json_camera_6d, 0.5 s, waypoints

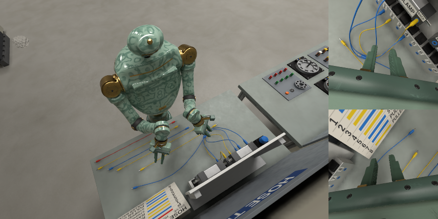R -30 292 867, -9 92 39, -97 -17 17, 26. L 275 143 933, 62 57 53, -37 82 -45, 26. Base. Camera 1132, -6 -50 -86
{"right": {"position": [-0.030, 0.292, 0.867], "rotation": [-0.221, 0.360, -0.906, -0.971, -0.166, 0.170], "gripper": 0.026}, "left": {"position": [0.275, 0.143, 0.933], "rotation": [0.690, -0.080, -0.719, -0.370, 0.815, -0.446], "gripper": 0.026}, "base": [0.000, 0.000, 0.000]}

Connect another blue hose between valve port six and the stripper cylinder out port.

{"right": {"position": [-0.029, 0.292, 0.867], "rotation": [-0.220, 0.360, -0.906, -0.971, -0.167, 0.170], "gripper": 0.026}, "left": {"position": [0.276, 0.143, 0.933], "rotation": [0.691, -0.080, -0.718, -0.370, 0.815, -0.446], "gripper": 0.026}, "base": [-0.010, -0.099, 0.000]}
